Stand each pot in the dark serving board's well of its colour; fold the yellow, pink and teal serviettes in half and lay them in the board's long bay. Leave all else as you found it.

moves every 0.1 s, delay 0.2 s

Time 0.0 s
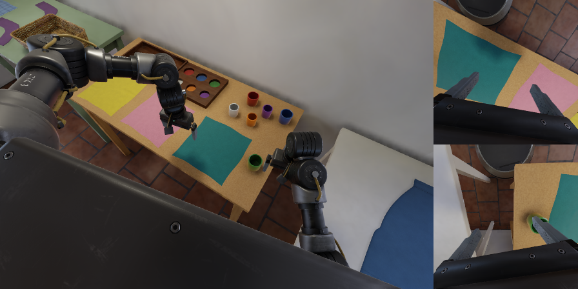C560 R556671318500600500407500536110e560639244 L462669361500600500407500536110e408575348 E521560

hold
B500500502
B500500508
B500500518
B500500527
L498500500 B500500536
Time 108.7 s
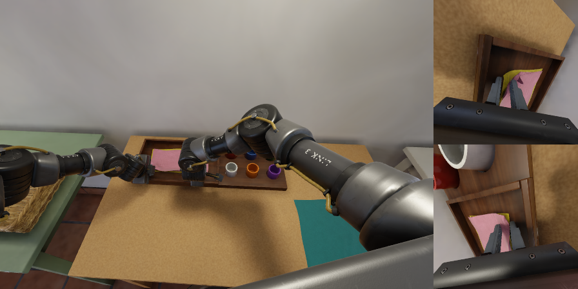C550 R481686367502587550496550413019e526585332 L426686369503587550504450587019e391584301 E488550

R502471486494499500505 L503470484494499500504
R510472490492495498500 L513471481492495498500
R519477497491491496500e520473514 L526477478491490496500
R527487505490487494500 L538487479490486495500
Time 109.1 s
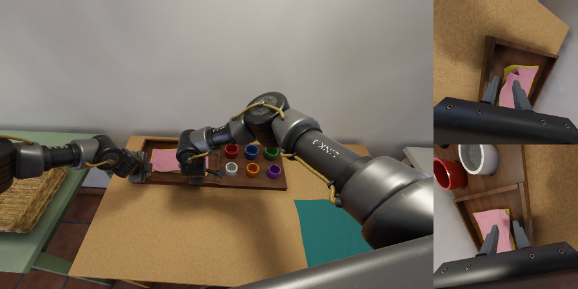C550 R481676362502590545497545411031e529579335 L427676364502589545503455589030e387576302 E488550

R531494510490484494500 L543494480490484495500
R531498511490483495500 L545498481490483495500e533503515
R531498512491483495503 L544498481490483495503
R531498511491482496500 L544498481490483495500
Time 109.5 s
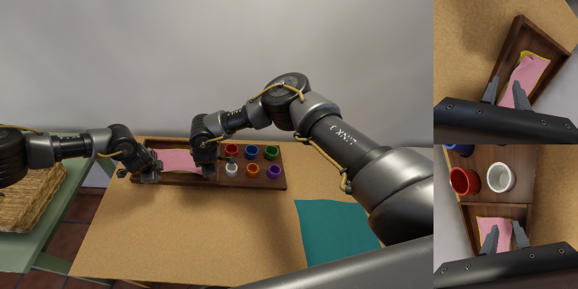C550 R491671364502594533517532407031e538570340 L441671356501594533483467593030e392574305 E488550

R531497512491482496500 L543498480490482496500
R531497511490483497500 L543498481491482497500
R531497512490483497500 L545497481491482497500
R532498512491482498500 L544498481490482498500
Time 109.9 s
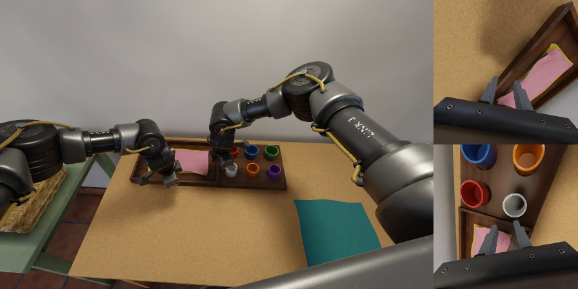C550 R504670369501598521541519411034e550566343 L458670348501598521459482589033e406576310 E488550

R531497512491482498500 L544497481490482498500e542501506
R529497511492483499500 L542497481491483499500e543496506
R526497510492485499500 L537497483493485500500e540491505
R521498507494488500500 L529498487494488500500e531494502
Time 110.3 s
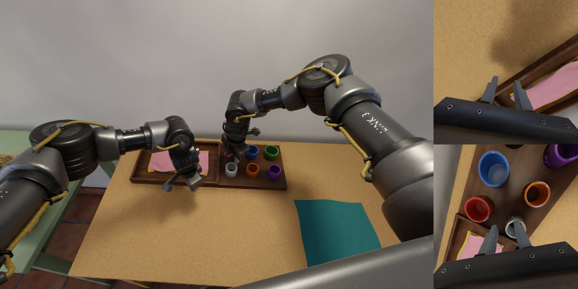C550 R515670373500600509560507420034e558562344 L474670342501600509440493579033e422579313 E488550

R514498506496492500500e506502500 L519498492496492500500
R507499502498496500500 L509500495
L503500498499499500500
hold
